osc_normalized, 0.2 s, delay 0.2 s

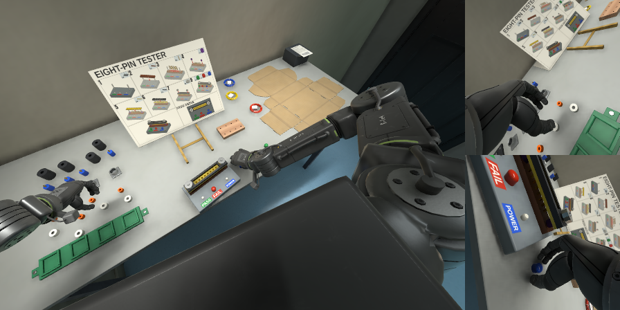R 395 -189 814, 20 -23 -95, 77 64 0, 29, tips 13 19 105, 19 60 105, 5 60 105, -8 34 56, -18 33 50. L 414 296 936, 0 0 -100, -98 20 0, 28, tips 13 -19 104, 20 -60 105, 5 -60 106, -8 -34 55, -18 -33 50. Base. Camera 114 -27 1434, 47 -21 -86, -40 -92 0

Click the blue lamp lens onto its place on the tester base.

[0.000, 0.000, 0.000, 0.000, 0.000, 0.000, 0.57, 0.000, 0.000, 0.000, -0.001, -0.006, 0.001, 0.000, -0.015, 0.000, 0.000, 0.000, 0.000, 0.000, 0.000, 0.000, 0.000, 0.000, 0.000, 0.000, 0.000, 0.000, 0.30, 0.000, 0.000, 0.000, 0.000, 0.000, 0.000, 0.000, 0.000, 0.000, 0.000, 0.000, 0.000, 0.000, 0.000, 0.000, 0.000, 0.000, 0.000]
